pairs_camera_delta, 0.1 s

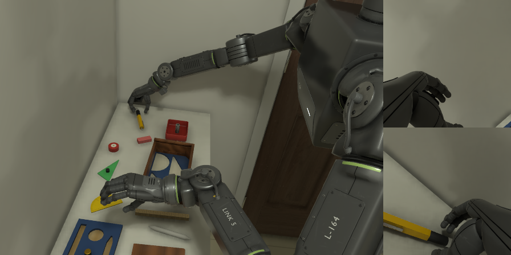R -210 -71 1293, -16 83 53, -99 -16 -5, 34, tips 12 13 105, 20 59 105, 5 60 105, -8 34 55, -18 33 50. L -164 162 713, -73 60 34, 69 62 38, 45, tips 12 -10 105, 18 -68 105, 3 -68 105, -10 -68 102, -24 -71 92. Base. Camera 1516, 12 -81 -57

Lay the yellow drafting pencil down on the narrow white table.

R: position x=+22 y=-29 z=-23 rotation rx=-0.2 ry=+2.8 rz=-4.8 grip=-5 thumb thumb_x=+0 thumb_y=+4 thumb_z=+0 index index_x=+0 index_y=+0 index_z=+0 middle middle_x=+0 middle_y=+0 middle_z=+0 little little_x=+0 little_y=+0 little_z=-1 | L: position x=+0 y=+0 z=+0 rotation rx=+0.1 ry=+0.0 rz=+0.0 thumb thumb_x=+0 thumb_y=+0 thumb_z=+0 index index_x=+0 index_y=+0 index_z=+0 middle middle_x=+0 middle_y=+0 middle_z=+0 ring ring_x=+0 ring_y=+0 ring_z=+0 little little_x=+0 little_y=+0 little_z=+0 | base forward=+0 left=+0 turn_left=+0.0
